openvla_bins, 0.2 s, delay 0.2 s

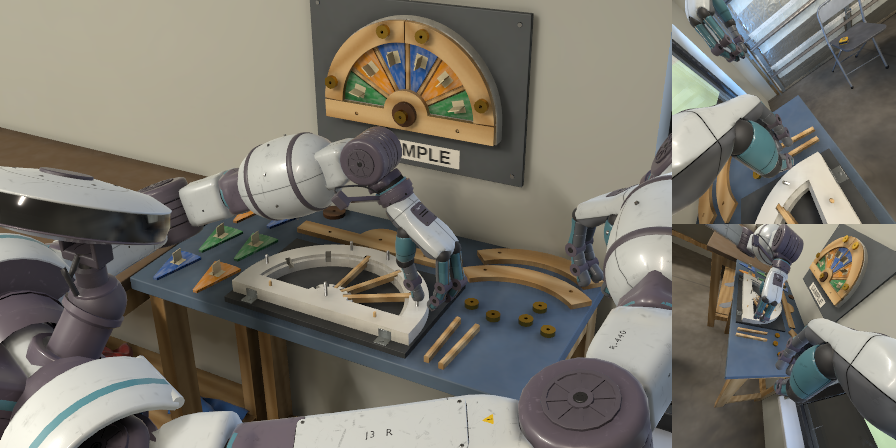R 383 78 1291, 5 88 48, -48 -40 78, 16, tips 22 39 154, 34 76 155, 9 76 155. L 154 118 1495, 5 88 48, -84 -23 50, 13, tips 22 -41 153, 33 -74 154, 9 -75 154. Camera 1755, -5 -88 -48

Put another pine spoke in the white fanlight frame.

128 128 128 128 128 128 34 128 128 128 128 128 128 128 128 128 139 138 127 127 129 129 29 128 128 128 128 128 128 128 128 128
